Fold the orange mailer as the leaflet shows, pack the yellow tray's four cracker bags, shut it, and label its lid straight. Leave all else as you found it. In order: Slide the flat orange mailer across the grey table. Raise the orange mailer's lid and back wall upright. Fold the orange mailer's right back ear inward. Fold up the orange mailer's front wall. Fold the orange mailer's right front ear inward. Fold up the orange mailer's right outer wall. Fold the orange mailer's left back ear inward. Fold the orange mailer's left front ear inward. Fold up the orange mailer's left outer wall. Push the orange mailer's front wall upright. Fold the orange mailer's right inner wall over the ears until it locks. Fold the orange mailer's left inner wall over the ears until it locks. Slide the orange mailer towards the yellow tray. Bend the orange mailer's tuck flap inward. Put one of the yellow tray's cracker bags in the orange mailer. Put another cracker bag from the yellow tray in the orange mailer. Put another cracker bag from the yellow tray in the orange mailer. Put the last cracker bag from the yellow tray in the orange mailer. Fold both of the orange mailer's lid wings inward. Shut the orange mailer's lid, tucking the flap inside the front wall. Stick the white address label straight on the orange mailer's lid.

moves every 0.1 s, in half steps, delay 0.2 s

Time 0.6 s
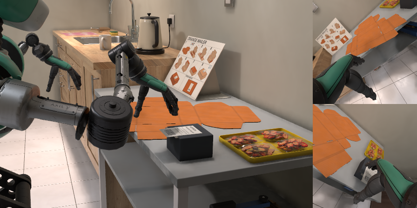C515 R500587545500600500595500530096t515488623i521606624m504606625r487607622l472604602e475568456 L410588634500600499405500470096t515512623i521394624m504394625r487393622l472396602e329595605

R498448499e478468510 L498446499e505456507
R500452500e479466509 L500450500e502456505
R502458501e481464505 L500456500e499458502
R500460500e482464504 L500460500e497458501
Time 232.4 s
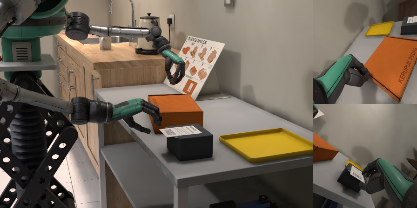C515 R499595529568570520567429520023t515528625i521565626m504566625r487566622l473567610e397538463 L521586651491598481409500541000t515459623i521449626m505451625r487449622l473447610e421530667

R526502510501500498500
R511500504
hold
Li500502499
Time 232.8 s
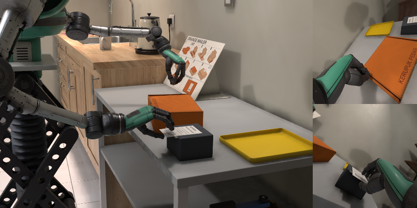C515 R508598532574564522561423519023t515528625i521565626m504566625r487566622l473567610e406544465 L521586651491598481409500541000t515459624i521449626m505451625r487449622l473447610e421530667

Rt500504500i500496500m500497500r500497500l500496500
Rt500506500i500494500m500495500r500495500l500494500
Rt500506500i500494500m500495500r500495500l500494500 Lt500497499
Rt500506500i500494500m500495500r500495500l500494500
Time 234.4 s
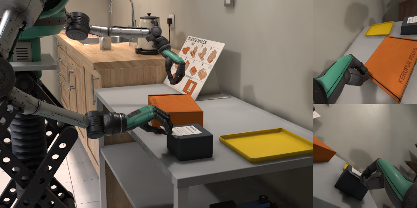C515 R509598532574563522560423519000t515541624i521554626m504554625r487552622l472550609e407544465 L521586651491598481409500541000t514459624i521449626m505450625r487449622l473447610e421530667

R505462503498500512500e460496514
R507452504497502514500e447500528
R508448502495502513500t502512495m500496498r500501500e443506544
R510446503497500510500e450510548 Li500503499
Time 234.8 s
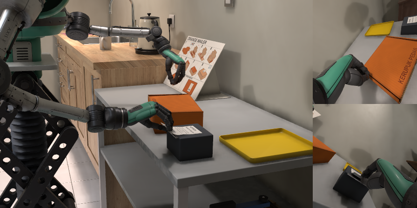C515 R510594532571567522564426520000t515543624i521554626m504554625r488549621l472550609e403544466 L521587650491598481409500541000t515459624i521449626m505450625r487449622l473447610e421530667

R511448504e477504524
R511450504e510494483
R508448502e524484461 Lt500498499
R500436500500500496500
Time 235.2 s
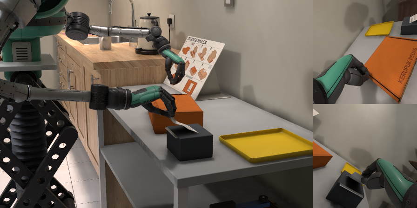C515 R511583533566572520569431521000t515543624i521553626m504555625r488550621l472550609e394545474 L521586651491598481409500541000t515459624i521449626m505450625r487449622l473447610e421530667

R493424508501502489500
R497444542501504489500
R505472576498506495500
R510488591499506497500e546554549 Lt501497500
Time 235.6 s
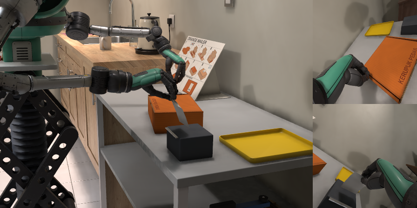C515 R512570534569570520567429520000t515543624i521553626m504555625r488550621l472550609e396541467 L521586650491598481409500541000t514459624i521449626m505450625r487449622l473447610e421530667

R511496594498504499500
R510498591498504499500 Lt501497499
R508496592498504499500
R508496592498504499500e531534580 Lt501497499
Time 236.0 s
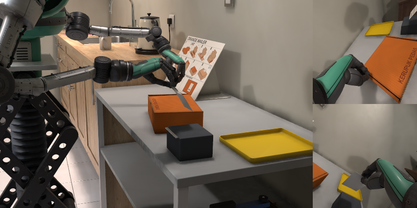C515 R514566552571568516566427518000t515543624i521553626m504555625r488550621l472550609e404552478 L521587651491598481409500541000t515459624i521449626m505450625r487449622l473447610e421530667

R509498593498502499500e555528561
R514502593499502497500e580522545
R516506590499504497500e593518543
R517508588498504499500e595510547
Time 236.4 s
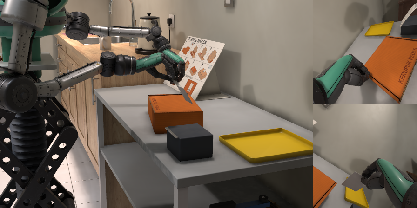C515 R516565572572568513566427517000t515543624i521553626m504555625r488550621l472550609e412560494 L521586651491598481409500541000t515459624i521449626m505450625r487449622l473447610e421530667

R516512590t502511496e594502553
R513514590500502500500e586494560
R510516588498504499500e557492574
R505518588498504499500e528490585
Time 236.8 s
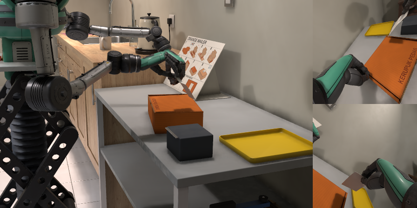C515 R520567592574567510565426516000t515543624i521553626m504555625r488550621l472550609e433562505 L521586650491598481409500541000t515459624i521449626m505450625r487449622l473447610e421530667

R498518584
R495510553
hold
hold
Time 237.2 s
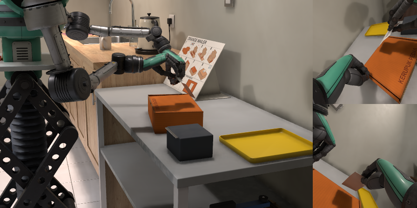C515 R521571611575566507565425515000t515543624i521553626m504555625r488550621l472550609e441560522 L521586651491598481409500541000t515459624i521449626m505450625r487449622l473447610e421530667

hold
Lt500498499
hold
R495506502504504500500e503500502
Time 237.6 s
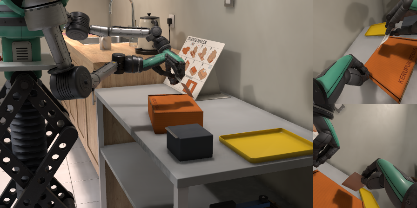C515 R521571613574566507565426515000t515543624i521553626m504555625r488550621l472550609e441560524 L521586650491598481409500541000t515459624i521449626m505450625r487449622l473447610e421530667

R488514500511510501500e509498505
R488522498512512500500e507496508
R492526498510510499500e507496508
R491528500507506499500e512496502
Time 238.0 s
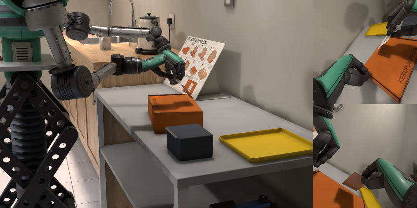C515 R520573613574566507566425510000t515543624i521553626m504555625r488550621l472550609e442560524 L521587651491598481409500541000t514459624i521449626m505450625r487449622l473447610e421530667

R482528499e509498496 Lt501497499
R474528497t502510496i500490496m500495497e497502494
R472530496e489504496
R474532497e488504498
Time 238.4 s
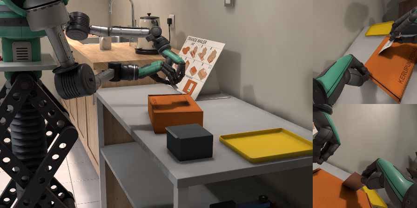C515 R517579613575565507565424503000t515543624i521553626m504555625r488550621l472550609e444559525 L521586651491598481409500541000t515459624i521449626m505450625r487449622l473447610e421530667

R479532497
R480534498
R485536498
R488536498e510496503
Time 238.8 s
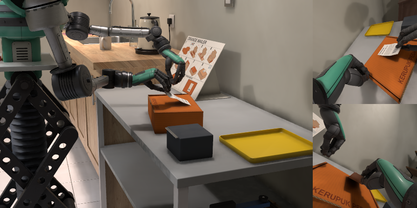C515 R511586612575566507566424503000t515542624i522553626m504554624r488550621l472550609e442560524 L521586650491598481409500541000t515459624i521449626m505450625r487449622l473447610e421530667

R489538499e516494504
R496530500
R498516499
Rm500497499
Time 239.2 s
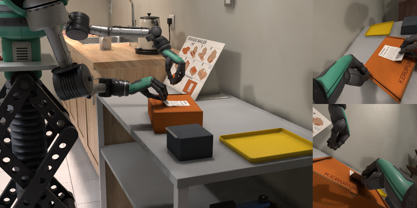C515 R509594612575565507565424503000t515542624i522553626m504554624r488551621l472550609e443559525 L521586651491598481409500541000t515459624i521449626m505450625r487449622l473447610e421530667

hold
hold
hold
hold
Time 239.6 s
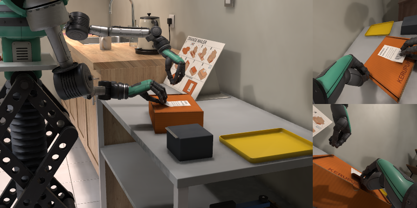C515 R508596612575565507565424503000t515541624i522552625m504554624r488552621l472550609e443559526 L521586651491598481409500541000t515459624i521449626m505450625r487449622l473447610e421530667

Rr501497499
hold
hold
L505500475503508499500
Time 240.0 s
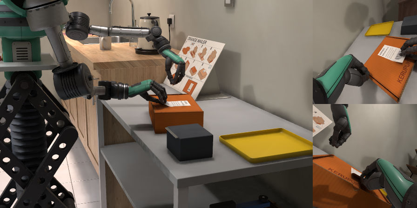C515 R508596612575566507566425503000t515541624i522552625m504554624r488552621l472550609e443559526 L521586651491598481409500541000t515459624i521449626m505450625r487449622l473447610e421530667

L512500438505520496500
L518498411507530495500
L520500408507532495500
L520506408506524497500
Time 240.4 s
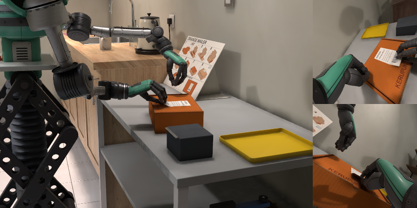C515 R508596612575566507566425503000t515541624i522552625m504554624r488551621l472550609e443559526 L522586642491598484413500550000t515459624i521449626m505450625r487449622l473447610e423530665

L518514411503514499500
Ri498492497m501498500r500496498 L515528417500508500500
L513544425
L507540447
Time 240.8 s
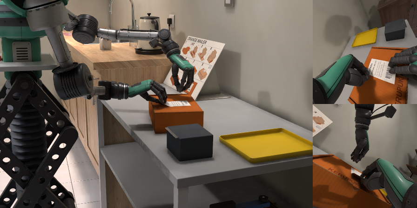C515 R508596612575566507566425503000t515541624i522552625m504554624r488551621l472550609e443559526 L526589622491599489422500563000t515459624i521449626m505450625r487449622l473447610e431532658

L504518477
hold
L499500502
hold
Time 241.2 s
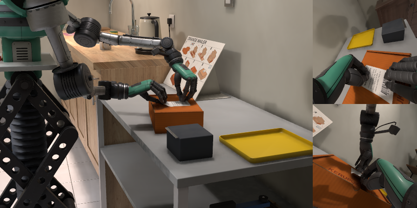C515 R508596612575566507566425503000t515541624i521552625m505554625r488551621l472550609e443559526 L528595613490599489423500564000t515459624i521449626m505450625r487449622l473447610e434535651

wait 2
L502500501
hold
Rr501495497
L501500498
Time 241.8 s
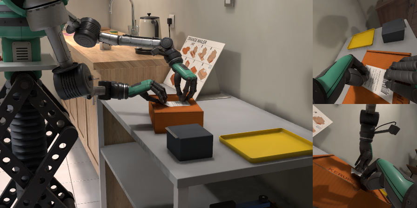C515 R508596612575566507566425503000t515541624i521552625m505554625r488551621l472550609e443559526 L528595613491599489423500564000t515459624i521449626m505450625r487449622l473447610e434535651

hold
L500502500
L500508500
Rt501512496r501497498 L497512498
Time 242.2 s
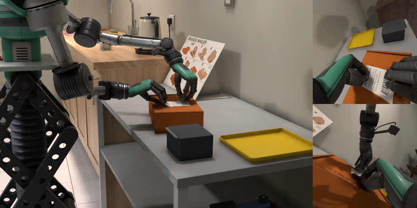C515 R508596612575566507566425503000t515541624i521552625m505553625r488550620l472550609e443559526 L528595613491599489423500564000t515459624i521449626m505450625r487449622l473447610e434535651

L483510497
L469508498
L460508498
Rr500498499 L463506497
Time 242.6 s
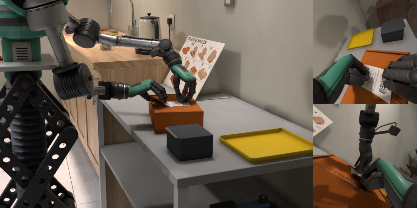C515 R508596612575566507566425503000t515541624i521552625m505553625r489551620l472550609e443559526 L526596613491599489423500564000t515459624i521449626m505451624r487449622l473447610e433536651

L476504498
hold
hold
Ri500493497 L498506499
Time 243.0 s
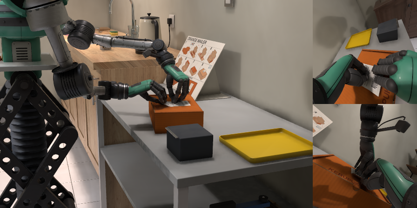C515 R508596612575566507566425503000t515541624i521552625m505553625r488551620l472550609e443559526 L520596613491599489423500564000t515459624i521449626m505451624r487449622l473447610e427538655

R502498501t500506499i500497499m500499500r500499499 L498512499
R502494501t500499500i499500500m500501500r500501500 L498520499
R503492499i499501500l500501500 L497526501
R503494499t500498500i500502500m500502500r500502500l500502500 L496532500t502486495i499507497m500501500
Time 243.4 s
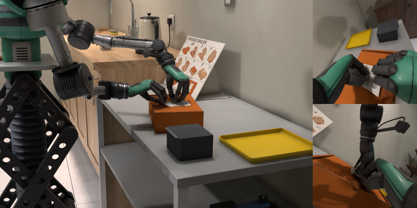C515 R508595612575566507566425503000t515541625i521553626m505554625r488551620l472550609e443559526 L520596612492599489423501564000t515459624i521450625m505452623r488450621l473447610e427538655

R503492502t499498500i500503500m500503500r500503500l500503500 Lt503475489i498513494m500504498
R501492503t499497499i500504500m500504500r500504500l500504500 Lt504470486i498516493m500505498
R495494502t499494499i500507500m500506500r500507501l499510500 L496532502i499516493
R484496500t499494499r500507501l500510500 L496532502501500503500
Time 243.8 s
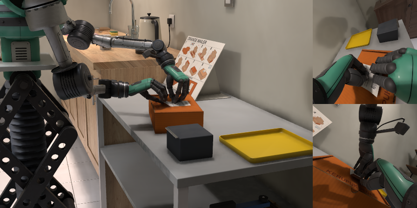C515 R509594612575566507566425503004t516537625i520555625m505556625r488554620l472553609e443559526 L520597612492599489423501564000t514458623i519451625m504453623r488451621l473447610e427538655

R477494501t498495499r499505501 L493532501
R471494502l501504500 Li497514493
R469492503t497498499 Lt504475488i497513494m500503499
R470490497t497496499i501503500m500502500r500503501l500503500 Li497512494
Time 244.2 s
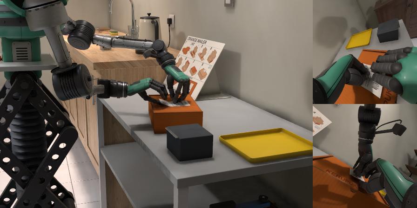C515 R507594611575565507565424503015t516531624i520561625m505561625r488561621l472563609e442559525 L521597612492599489423501564000t515457623i523452625m504454623r488451621l473447610e427538655

R469480469t498490499i501508500m500508500r500509501l500508500 Lt504473486i497514493m500503498
R472470436t498484498i500513500m500513500r500510500l500512500
R490466416t500490500i500510500r500510500
R511468412t501497501
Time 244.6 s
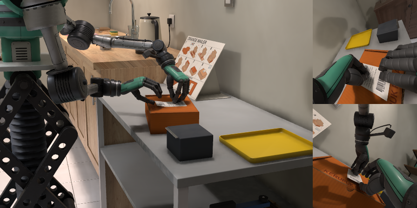C515 R501591606575566507566425503027t514525623i521566625m504566625r487567622l473569609e440561520 L521597612493599488423502563000t514455623i522452625m504454623r488451621l473447610e427538655

R522472413r500504500e512490410
R525474415e515484412
R530476416e513478416 L492524502
R536480417e513474420 L492516502
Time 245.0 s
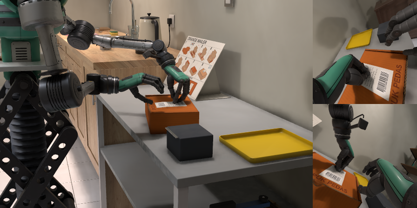C515 R502584587575566508566425503041t515519624i521574625m504575625r487575622l473576609e440561500 L521597612493599488423502563000t514454622i523453624m503453622r488452620l473447610e427538655

R542480418e514468423 L492510502t505476488
R544482419e515464426 L494504503
R545484420e516458431 L495502502i496513493
R546486427 Lt504481490i496512494
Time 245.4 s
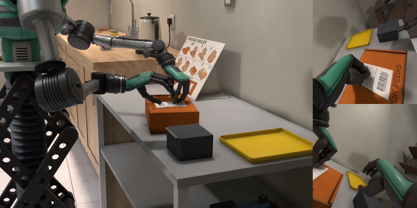C515 R510580568575566507566425503041t515519624i521574625m504575625r487575622l473576609e443555482 L520597612492599489423501564000t514451621i524452625m503452623r488451621l473447610e427538655

R529490457 Lt504482490m502505498
Lt506480489i499515493m502506497
R500500500 Lt506482491i500514494m502506498
Lt504490494i501509496m500503499
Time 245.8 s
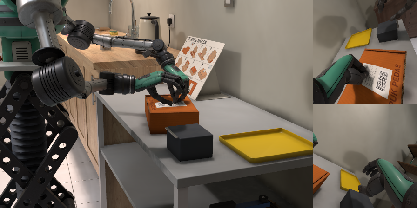C515 R517577556575566507566425503041t515519624i521574625m504575625r487575622l473576609e445547470 L520596612491599489423500564000t512451621i519450625m504451624r488450621l473447610e427538655

Lt502499499i502505499m499501501
Lt501506500i501501500m499498501
L488504500t500506501i500500501m499498502
L470504497
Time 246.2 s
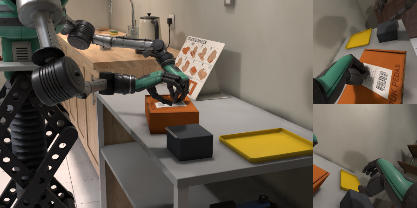C515 R517577556575566507566425503041t515519624i521574625m504575625r487575622l473576609e445547470 L520596612491599489423500564000t514452621i523450626m503451624r488449622l473447610e427538655

L457504494t500504501i501500500
L451502493t500504500i501499500m499497502
L451502493
L453502494i500498501
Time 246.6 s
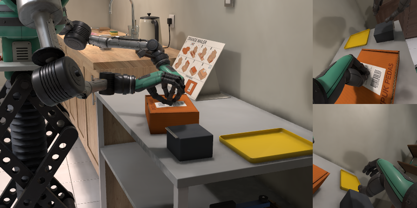C515 R517577556575566507566425503041t515519624i521574625m504575625r487575622l473576609e445547470 L514596612492599489423500563000t513454621i523450626m503452624r488449622l473447610e422539658

L454502492t500502500i501496501
L454502492
L465500494t501497499i500501500m500501500
L483500497t502485495i499509497m501504498
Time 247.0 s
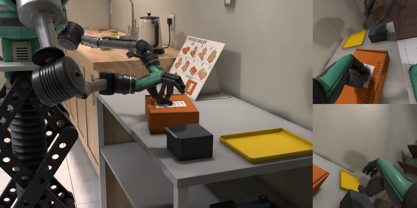C515 R517577556575566507566425503041t515519624i521574625m504575625r487575622l473576609e445547470 L504596610491599489423500563000t512458621i523449626m502449626r487449622l473447610e414539662

Lt504475489i497515494m502507496
L500500500t503480491i497512494
L500500500t502493497i497503499m501504498
L502502501t500505502i498496501m501501499
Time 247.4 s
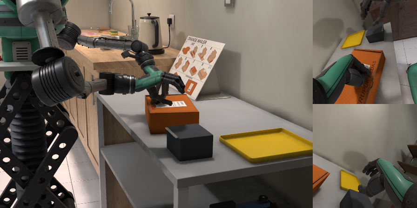C515 R517577556575566507566425503041t515519624i521574625m504575625r487575622l473576609e445547470 L500596610491599489423500563000t514447618i525456624m503450625r487449622l473447610e411539664

L505508498t499511504i498494502m501500500
L508512498i499497501
L508514498t499509503
L507514499t498508503i501497501
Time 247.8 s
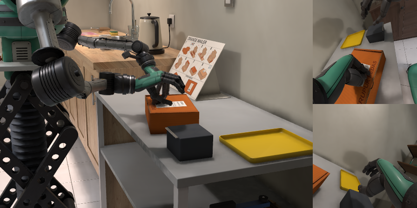C515 R517577556575566507566425503041t515519624i521574625m504575625r487575622l473576609e445547470 L501597609491599489423500563000t514450619i523452625m503452624r488450621l473447610e411540664

Lt498508502i501497501m499497502
Lt497508502i501497501
Li501497501
Lt497508502
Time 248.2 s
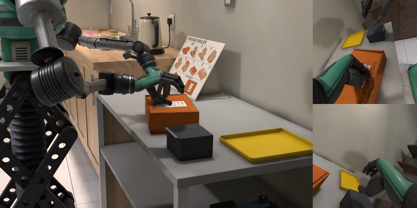C515 R517577556575566507566424503041t515519624i521574625m504575625r487575622l473576609e445547470 L502597609492599489423500563000t514451618i524451625m503453623r488452620l473447610e412540663

L502494508500500500500i502495502m499495503r499496501
L499470530t497515503i503489503m498489504r499489502l499493500
L497452554498498496500t496526503i503479504m499480503r499481501l499485501
L495452573498494492500t498528503i501477502m500477501r500479500l500480500
L493462586497492489500t500519502i498483500l500485499
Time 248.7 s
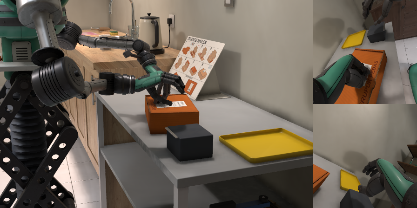C515 R517577556575566507566425503041t515519624i521574625m504575625r487575622l473576609e445547470 L502595612492599490422500563000t513456619i525447627m502449626r487447621l472446610e411539665

L494470591497490489500t502509502i498492499m501491499r501492500l501490499
L496476592497492489500t502502501i498493499m501497499
L500482594499492490500i498496498
L501486595498492492500t501499501i498494498
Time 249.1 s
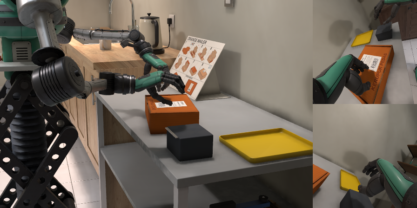C515 R517577556575566507566425503041t515519624i521574625m504575625r487575622l473576609e445547470 L502586629500599487419507558041t512483622i524428629m502426626r487427622l472425609e403533672

L501488595498492492500t501499501m501500500
L500492594499494493500t501499501i499498498
L501496595499494493500i499502498
L503496596499494493500
